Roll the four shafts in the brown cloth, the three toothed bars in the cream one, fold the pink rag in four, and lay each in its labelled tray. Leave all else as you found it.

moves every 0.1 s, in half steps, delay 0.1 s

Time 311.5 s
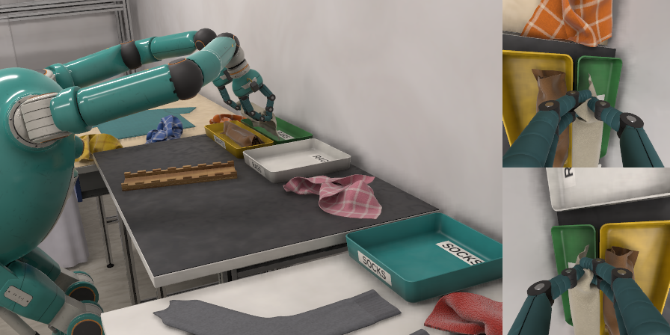C517 R503599688539591515415542467000t500490645i512499645m488505647e456555610 L485600737539591515585458533000t500509645i512499646m488495647e396555763

R525522511 L527520511
R525520511 L527520511
R522514508 L520516508
R515508505 L513510505
hold
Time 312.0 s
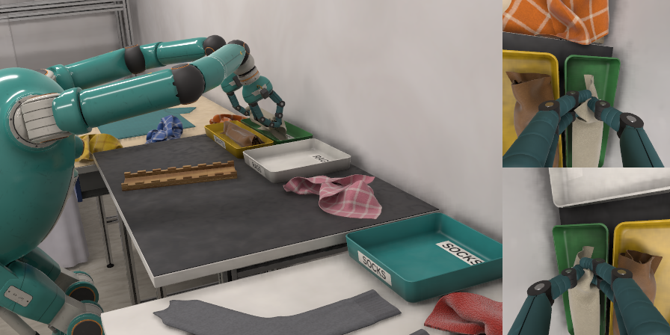C517 R509604691539591515415542467000t500490645i512499645m488505647e456558614 L491605740539591515585458532000t500509645i512499646m488495647e399559760

L502500500
R500500500
R500500500
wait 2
R502500502 L504498501
R507502503 L507500503
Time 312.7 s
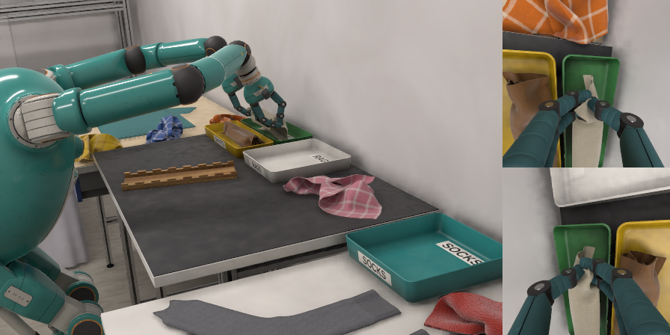C517 R510604691539591515415542467000t500490645i512499645m488505647e456559615 L492605740540591515585458532000t500509645i512499646m488495647e400559760

R509504504 L509502502
R509504502 L509504504
R509504502 L511504504
R509504504 L511504504
R509504504 L509504504
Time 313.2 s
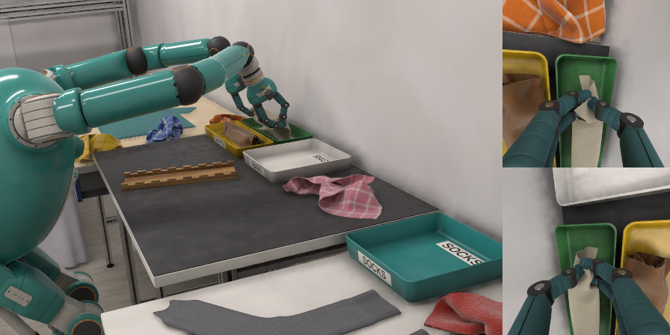C517 R512605692539591515415542467000t500490645i512499645m488505647e456559617 L494606741540591515585458532000t500509645i512499646m488495647e401560758

R509506504 L509504504
R509506504 L509506502498500500500
R509506502 L509506502
R509506502 L509506502
R509508502498500500500 L509506502500500502500
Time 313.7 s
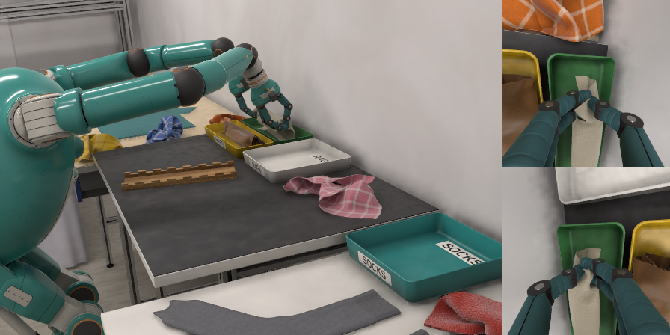C517 R515607693539591515415542467000t500490645i512499645m488505647e456560619 L497608742539591514585458533000t500509645i512499646m488495647e403561756

R509508502 L509508502
R507508503 L509508502
R507508503500502502500 L507510503
R507510503 L505510503498500500500
R505510503 L505510503498500502500
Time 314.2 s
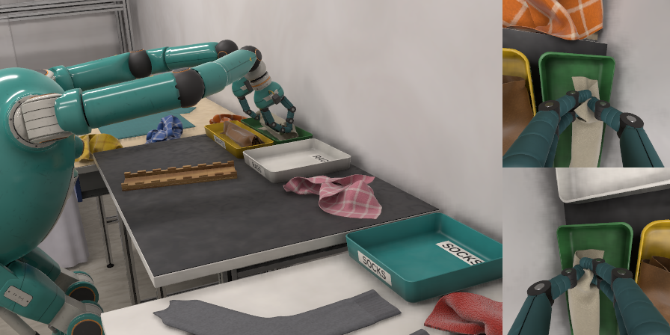C517 R517609694538591514415541467000t500490645i512499645m488505647e455562622 L499610742538591514585459533000t500509645i512499646m488495647e404562754

R505510503498500500500 L504510501
R504508501498500502500 L504510499
R502510502 L502510502500498502500
R500510502 L502510502
R500512500 L502510500
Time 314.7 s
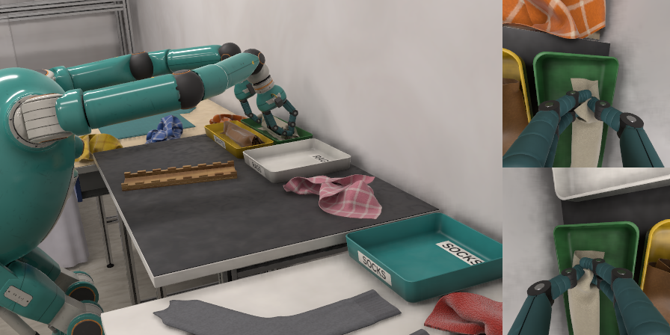C517 R518612694537592514414539467000t500490645i512499645m488505647e455563625 L500613743536592514586461533000t500509645i512499646m488495647e406564752

R500510500 L500510500
R500508500 L500508500
hold
hold
hold
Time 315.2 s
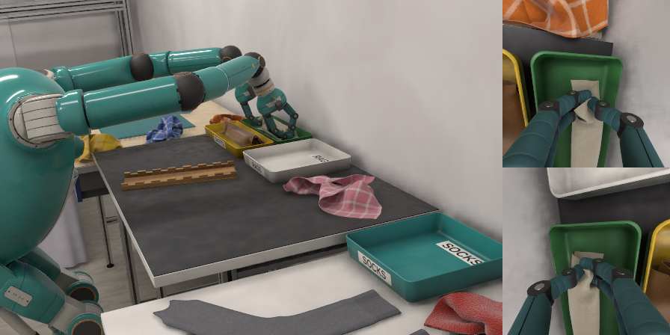C517 R518614694537592514414539467000t500490645i512499645m488505647e455564625 L500615743536592514586461533000t500509645i512499646m488495647e406565751

hold
R500502500t500518490i500489493m500484491 L498502498t500480489i500512493m500516491
R498504498t500507496i500502498m500497496 L498504498t500493495i500499498m500503496
R498504498t500493500i500517501m500511499 L498504500t500508499i500484500m500489499
R498502498t500487501i500522501m500516500 L498504500t500514500i500480501m500484500
Rt500485502i500522502m500516501 Lt500515502i500480502m500483501
Rt500492501i500511501 L498500500t500509501i500490501m500489501
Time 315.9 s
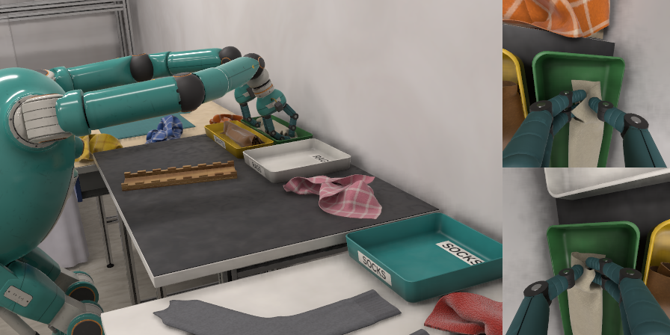C517 R517615694537592514414540467010t500484645i512512646m488513646e455565624 L499615743536592514586461533011t500515644i512488645m488487646e406565752

R500500498t500498500m500507500 L498498500t500502501
Rm500505500 Lm500499500
R499498496i500499500 L498496502m500501500
R499496496m500503501 L498494502
R501492496 L497492505
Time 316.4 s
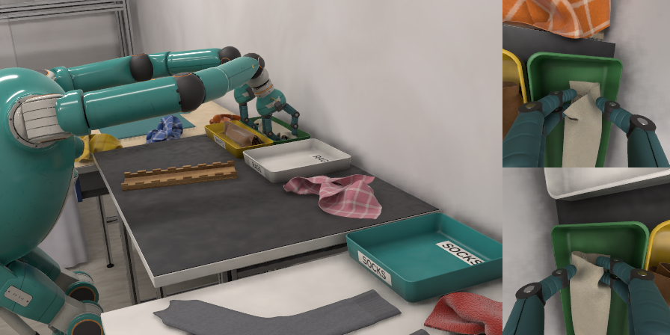C517 R517614693537592514414539467028t500477645i512522647m488523646e455565623 L499615743536592514586461533028t500523646i512478646m488477647e405565753

R501490496 L497490505e495490505
R501486496m500498500 L497486505e498486502
R501484496m500497500 L499484504e498488500
R501478494 L496480503
R499476494 L495478503
